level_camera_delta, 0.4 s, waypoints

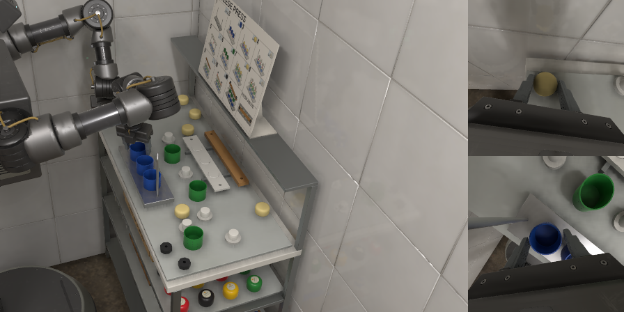R -224 1150 1517, 7 97 25, 96 0 -28, 67. L -384 1177 1790, -17 73 66, 97 0 25, 46. Base. Camera 1219, 6 60 80, 100 -9 0

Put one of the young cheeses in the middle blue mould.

R503458497 L501450499500505500498 B500500500
